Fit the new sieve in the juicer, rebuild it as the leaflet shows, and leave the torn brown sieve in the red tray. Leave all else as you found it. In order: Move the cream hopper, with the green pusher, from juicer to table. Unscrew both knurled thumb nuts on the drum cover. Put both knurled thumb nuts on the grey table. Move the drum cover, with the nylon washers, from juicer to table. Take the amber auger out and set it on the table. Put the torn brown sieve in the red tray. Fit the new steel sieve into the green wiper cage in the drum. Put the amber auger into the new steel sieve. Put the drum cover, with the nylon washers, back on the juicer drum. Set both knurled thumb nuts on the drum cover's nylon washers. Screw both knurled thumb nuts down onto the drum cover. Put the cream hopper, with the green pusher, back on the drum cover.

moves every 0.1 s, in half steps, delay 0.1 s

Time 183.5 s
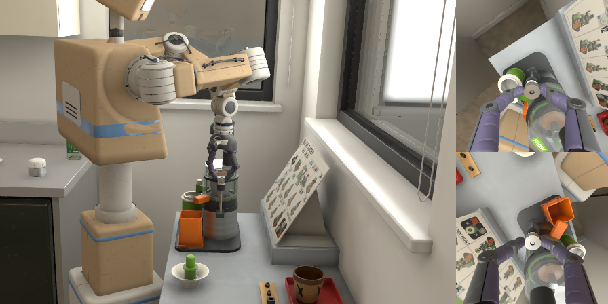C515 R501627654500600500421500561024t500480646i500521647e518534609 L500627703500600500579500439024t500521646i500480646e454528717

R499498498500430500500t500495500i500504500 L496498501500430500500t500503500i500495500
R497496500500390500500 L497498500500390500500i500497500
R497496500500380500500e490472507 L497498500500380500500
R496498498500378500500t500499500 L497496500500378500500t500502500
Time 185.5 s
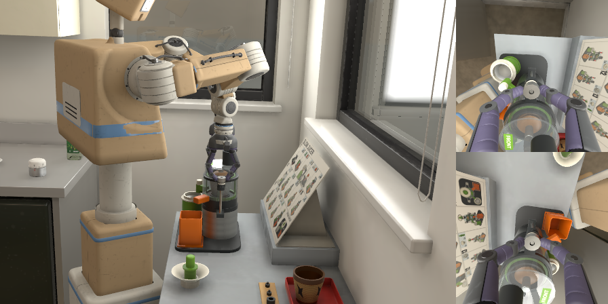C515 R501627654500600500400500500023t500481645i500520646e516529610 L500627703500600500600500500024t500520646i500479646e453532718

R499496498500618500500t500502499i500495499e507522495 L496496498500618500500t500498499i500502499
R499498498500602500500t500498500i500501500 L497498500500602500500t500501500i500498500e502500496
R499498498500520500500t500496500i500503500 L496498501500518500500t500503499i500496500
R499498498500432500500t500496500i500503500 L496498501500430500500i500496500
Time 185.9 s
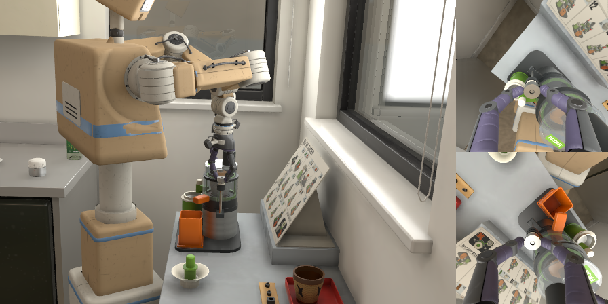C515 R501627654500600500427500568026t500479646i500522647e518534609 L500627703500600500573500432027t500522646i500478646e454529716

R497496500500388500500 L497498500500388500500t500502500i500498500
R497496500500380500500i500501499 L496498498500382500500t500501500
R496498498500382500500t500499500e489470508 L496496498500382500500t500502500
R496498498500378500500t500504501i500495500 L496496498500378500500t500496500i500504500
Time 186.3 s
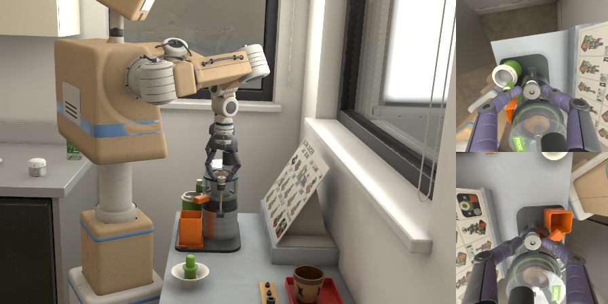C515 R501627654500600500400500495032t500476646i500524646e516530609 L500627703500600500600500505032t500524646i500476646e453534719

R499496498500380500500t500504500i500496500 L496498498500380500500e500510497
R499496498500388500500t500505500i500496500 L497498500500388500500
R499498498502430499500t500505500i500499500 L499496498501430502500t500501500i500500501
R496498498502482499500t500502499i500497499 L499498498501482502500t500497499i500506498
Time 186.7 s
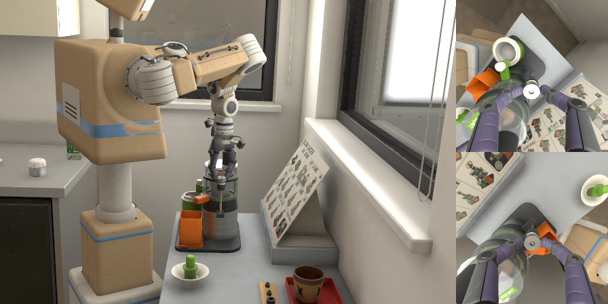C515 R501627654500600500436500423026t500479646i500522647e513524611 L499627703500600500564500577026t500521646i500478647e453537720

R498498497500546500500t500505498i500490497 L498498497502546499500t500493497i500512496
R498498497500594500500t500509496i500484494 L496496498502594499500t500489496i500516494
R499498498500616500500t500511496i500484494 L497496500500618500500
R499498498500620500500e511522492 L497496500500620500500i500515495
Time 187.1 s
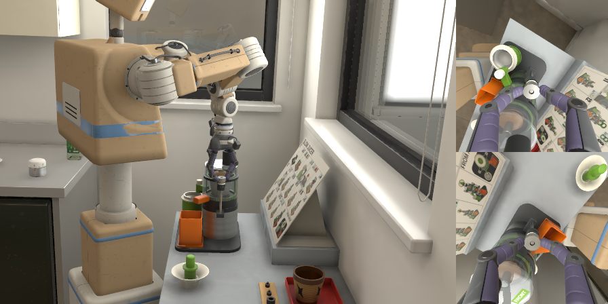C515 R501627654500600500410500456023t500480646i500520646e514526611 L500627703500600500590500544023t500519645i500480646e453536720

R499496498500620500500 L497496500500618500500
R499496498500620500500t500508497i500488496 L497496500500620500500t500493498i500511497
R499498498500620500500t500503499i500496499 L497496500500620500500t500497499i500504499
R499498498500604500500t500499500i500501500 L496496501500604500500t500501500i500499500e501488494
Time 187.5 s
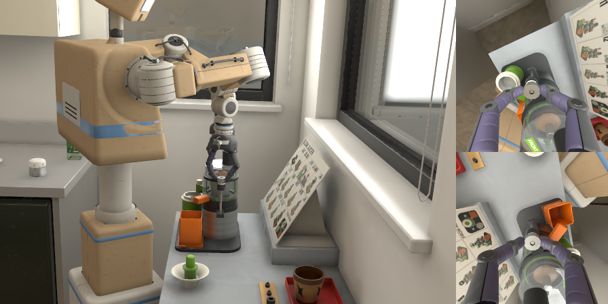C515 R501627654500600500410500543023t500481645i500521646e517532609 L500627703500600500590500456023t500520645i500480646e453531717

R497496500500520500500t500496500i500503500 L496496501500518500500t500503500i500496500
R497496500500432500500t500496500i500503500 L496498498500430500500
R497498500500388500500e490474510 L497498500500388500500
R499498498502378499500t500498500i500501500 L496498498500380500500t500501500i500499500
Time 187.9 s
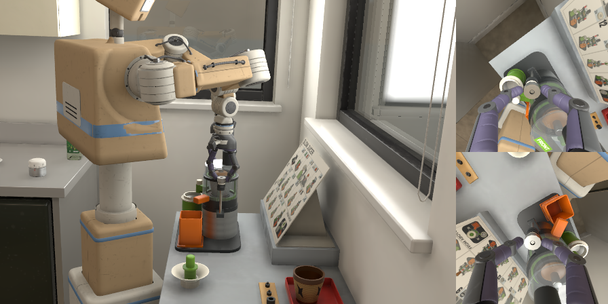C515 R501627654500600500408500540031t500477646i500524646e517533609 L500627703500600500592500461030t500523646i500476646e453531718

R498496497502378499500t500498500 L496498498500378500500t500502500
R496498498500380500500t500504500i500496500 L496498498500380500500t500496501i500504501
R497498500500380500500t500504500e484474511 L496496498500382500500t500496501e502516499
R499496498500388500500i500496500 L496498498500388500500t500496500i500504500
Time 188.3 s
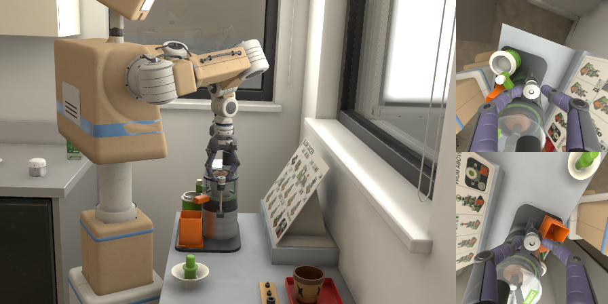C515 R501627654500600500412500452029t500478646i500523646e515528610 L500627703500600500588500548028t500522646i500477647e453536720

R498496497500430500500t500504500i500501500 L497498500502430499500i500501500e502502496
R498496497500482500500t500503499i500495498 L499498498500482500500t500495498i500508497
R498498497500546500500t500506498i500489497 L498496497500546500500t500491497i500514495
R498498497500594500500t500510496i500484494 L498496497500594500500t500489496i500518493
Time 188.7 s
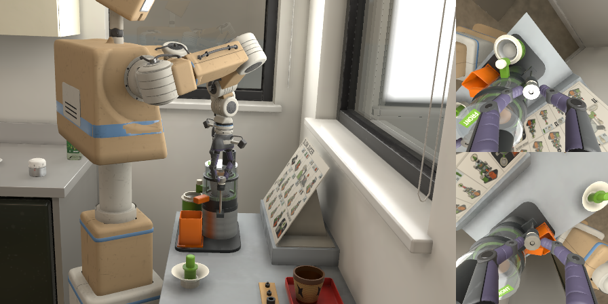C515 R501627654500600500434500425025t500479646i500521646e513524611 L500628703500600500566500575024t500520646i500478647e453537720

R499498498500614500500i500486495 L498496497500614500500
R499498498500620500500t500511496i500485495e508526497 L498496497500620500500i500517494
R499498498500622500500t500510497 L496496498500622500500
R499498498500618497500t500507498i500489497 L497496500500618500500t500492497i500512496
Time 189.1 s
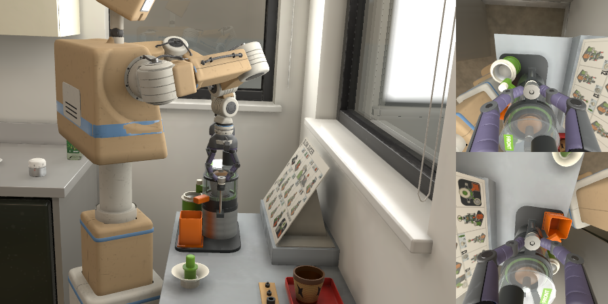C515 R501627654499600500401499511023t500481645i500520646e516530609 L500628703500600500599500489023t500520646i500480646e453531718

R499498498499620498500t500502499i500496499 L497496500500618500500t500497499i500504499
R499498498500606500500t500498500i500501500 L496496498500604500500t500501500i500499500e500496497
R499498498500520500500t500497500i500503500 L497496500500520500500t500503500i500496500
R499498498500430500500t500497500e495478503 L497498500500432500500t500503500i500496500
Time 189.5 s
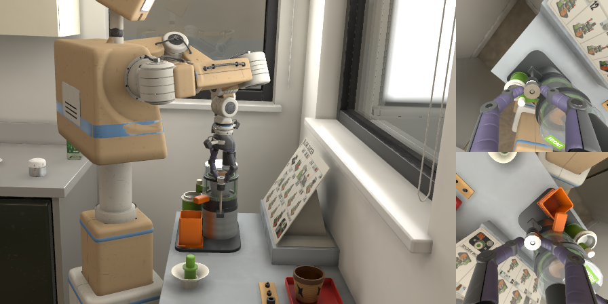C515 R501627654500600500423500564027t500479645i500523646e518535609 L500627703500600500577500437027t500522646i500478646e454530717

R497496500500390500500 L496496501500390500500
R496496498500382500500 L494498499500380500500t500502500
R496498498500382500500t500499500 L496498498502382499500t500502500i500499500
R499498498500380500500t500504501i500496501 L498498497500380500500t500495500i500505500e502520503
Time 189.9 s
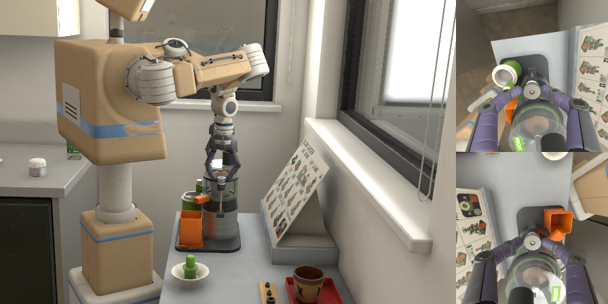C515 R501627654500600500401500483031t500476645i500524646e516529610 L500627703500600500599500517033t500525646i500475646e453535720

R499496498500382500500t500504501 L498498497500382500500t500495500i500505500
R498496497500388500500t500504500i500495500 L497498500500388500500t500495500e502506496
R498498497500428500500t500501499i500498499 L497498500500430500500t500499500i500501500
Rt500506498i500493497 L498496497500474500500t500496499i500507498
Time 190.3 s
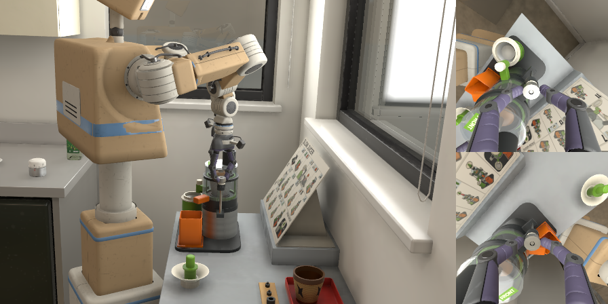C515 R501627654500600499436500423026t500479646i500521647e514525611 L500627703500600500564500577026t500520646i500478647e453537720

Rt500510497i500487496 Lt500492497i500514495
Rt500507498i500492498 Lt500494498i500510497
Rt500505498i500494498 Lt500496499i500507498
L497496500
R499498498502508499500t500506498i500492497 L497496500500508500500t500495498i500509497
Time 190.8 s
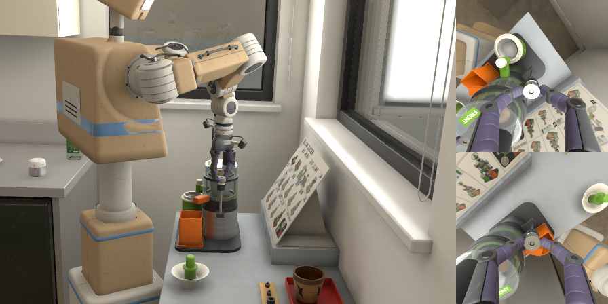C515 R501627654500600500440500420024t500480646i500520646e513524612 L500628703500600500560500580024t500520646i500479646e453537720

R499498498502550499500t500507498i500491497 L497496500500550500500t500494498i500510497
R499496498500594500500 L497496500500596500500
R499496498500616500500i500490497e510524493 L498496497500616500500
R497498500500620500500t500508497i500488496 L496498498502618499500t500493497i500513496
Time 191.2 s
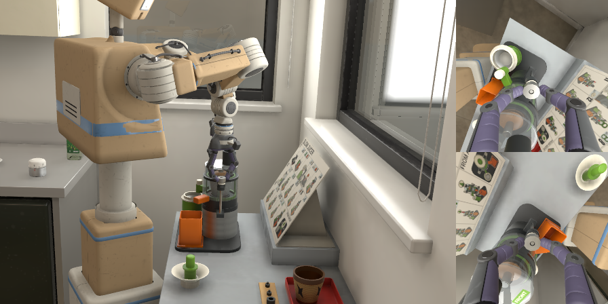C515 R501627654500600500410500456024t500480646i500521646e515527611 L500628703500600500590500544024t500519646i500479646e453535719

R497496500500620500500t500510497i500485495 L497496500502620499500t500491497i500515495
R497496500500618500500t500508497i500488496 L497496500500620500500t500492497i500512496
R497498500500622500500t500502499i500496499e508520494 L497496500500622500500t500497499i500503499
R499498498500602500500t500499500i500501500 L497496500500602500500t500501500i500498500e503496493
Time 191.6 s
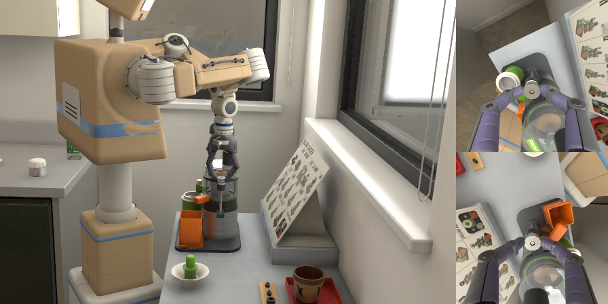C515 R501627654500600500409500542023t500481646i500521646e517533609 L500628703500600500590500457023t500520646i500480646e453530717

R499496498502522499500t500496500i500503500e497496502 L496496501500522500500t500503500i500496500
R499498498500432500500t500496500i500504500 L496498501500432500500t500504500i500495500
R497498500500390500500 L497498500500388500500i500497500
R497496500500382500500t500498500i500501500 L496498498500380500500t500502500
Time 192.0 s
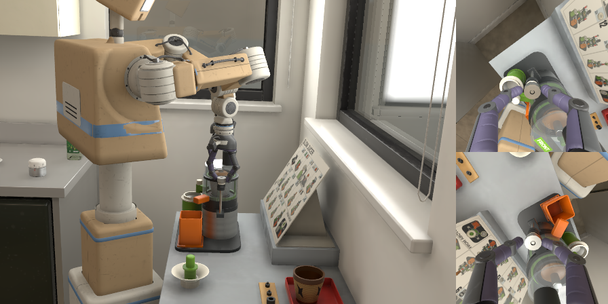C515 R501628654500600500408500538031t500476646i500524647e517532609 L500628703500600500592500462032t500524646i500475646e453531718

R498496497500382500500t500498500e487470509 L496498498500382500500
R498498497500378500500t500504500i500495500 L496498498500380500500t500495500i500505500
R497498500500378500500 L496498498500380500500e502512499
R497496500500388500500i500495500 L496498498500388500500t500495500i500505500
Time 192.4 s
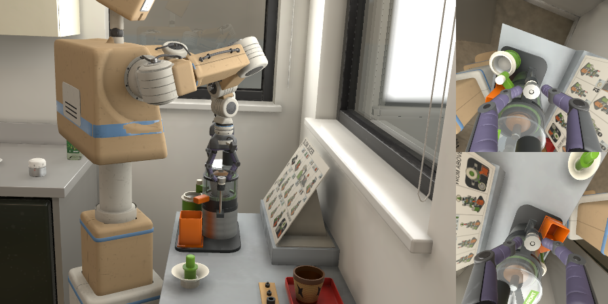C515 R501628654500600500412500452029t500477646i500523647e514526611 L500628703500600500588500548029t500522646i500477646e453536720

R498496497502432499500t500504500i500499500 L499496498500430500500t500499500i500501500
R498498497502482499500t500505498i500492497 L499496498500482500500t500494498i500509497
R499498498500546500500t500510496i500484494 L498496497500546500500t500489496i500517494
R499498498500594500500t500515494i500477491 L496496498502594499500t500485494i500523491
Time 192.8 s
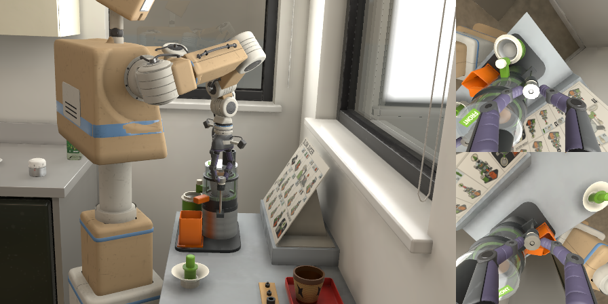C515 R501627654500600500428500430024t500480645i500520646e513524612 L500628703500600500572500570023t500519646i500479646e453537720

R498498497500616500500t500514495e511526495 L497496500502616499500
R499496498500620500500 L497496500500620500500t500485494i500522491
R499496498500622500500t500514495 L497496500500622500500
R499496498500622500500 L496496498500620500500
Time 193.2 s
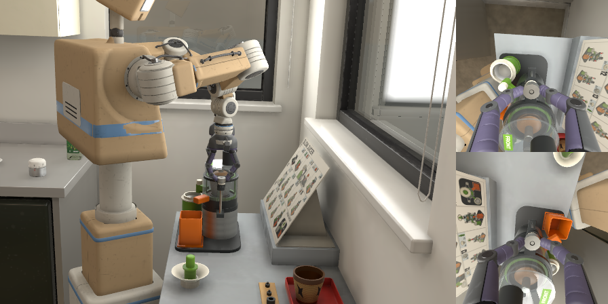C515 R501627654500600500400500500022t500481645i500520646e515528610 L500628703500600500600500500022t500519646i500480646e453533719

R499496498500618500500e508522494 L496496498500618500500
R499498498500612500500 L496496501500614500500
R499496498502572499500 L496496501500572500500
hold
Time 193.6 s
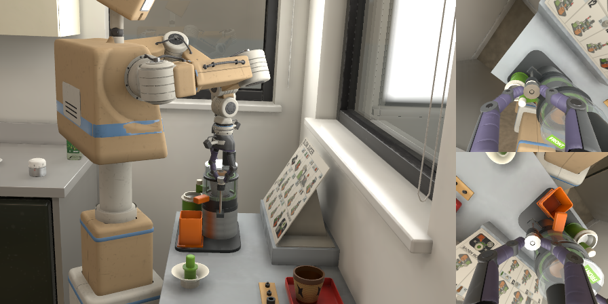C515 R501628654499600500431500573023t500481645i500520646e517533609 L500628703500600500568500427022t500519646i500480646e454528716

hold
hold
R497498500500500500500 L494496499500500500500
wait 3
R497498500
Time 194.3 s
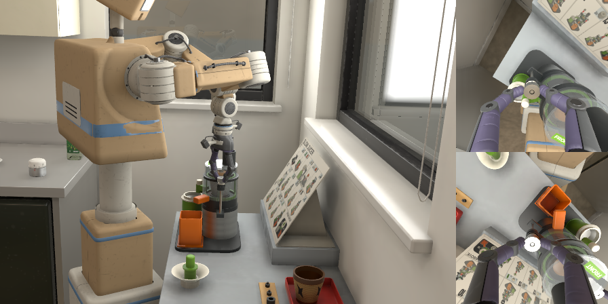C515 R500628653500600500435500576022t500481645i500520646e518534608 L500628703500600500565500424022t500520646i500480646e454528716

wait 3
Rt500510496i500484494 Lt500489496i500515495
R501496502t500503499i500495499 Lt500497499i500505499
R504496502t500499500i500501500 Lt500501500i500499500
Rt500497500i500503500 Lt500503500i500497500
Rt500495500i500504500 Lt500504500i500495500
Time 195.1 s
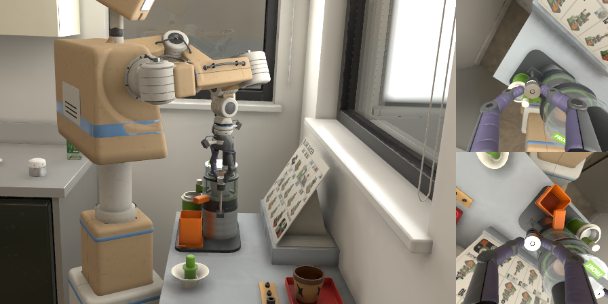C515 R501627653500600500435500576026t500479646i500522647e518534608 L500627703500600500565500424026t500522646i500479647e454527716

R499496498499500498500
hold
R496498498500500500500t500499500 Lt500501500
Rt500499500
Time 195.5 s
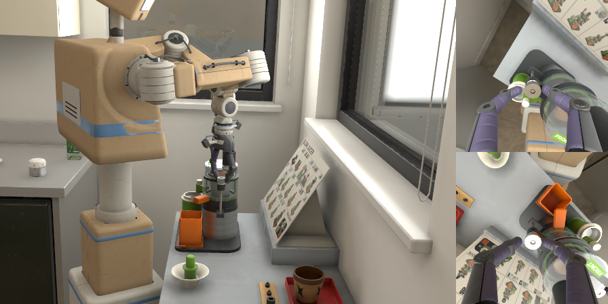C515 R501627654500600500435500576034t500475646i500525647e517534609 L499627703500600500565500424034t500525646i500475647e454527716

Ri500501500 Lt500501500i500499500e501512502
R497492500t500493500i500507500 L499492498
R497476500t500481501i500519500 L497476500
R499462498t500471501i500529500e499466496 L497460500
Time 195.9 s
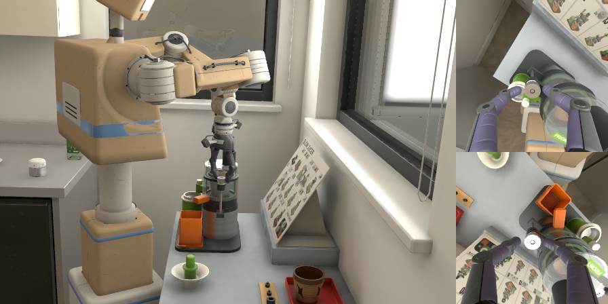C515 R501626654500600500435500576042t500470646i500529647e517534609 L500627703500600500565500424035t500526646i500474647e453528717

R497456495t500465500i500536500e497456495 L496452501
R496458491502496499500t500477500i500528499e499462491 L495454506
R493474480502488499500t500485499 L488472528
R489490471503482498500t500494499 L484490553
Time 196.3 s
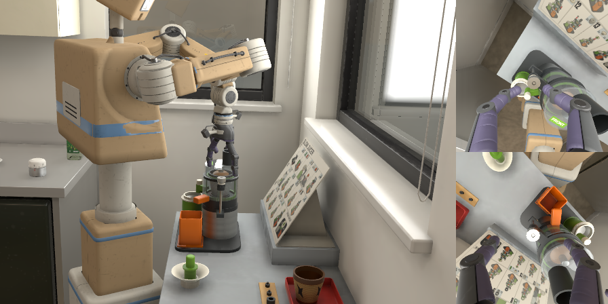C515 R501618653501600501434500575116t500434647i500567647e517526607 L499618705500600500565500424036t500526646i500474647e452522718

R487508460504474495500 L480504575
R483522448505468494500 L475514586e476522549
R481536435508464494500 L472522593e472534554
R478546427508462494500 L472524593e473538548
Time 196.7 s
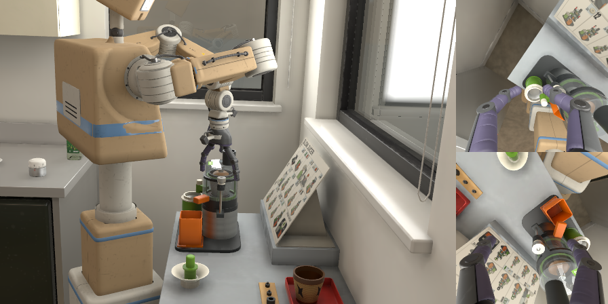C515 R498621643504600505419500559124t500429646i500570647e521526602 L495620722500600500565500424036t500526646i500474647e446523727

R477550426508464494500e528548456 L474526589e479536537
R479550424509464496500e527554452 L476524580e484536526
R479550424508466497500 L480518563e488526518
R478552423508466497500 L484512543e494520509
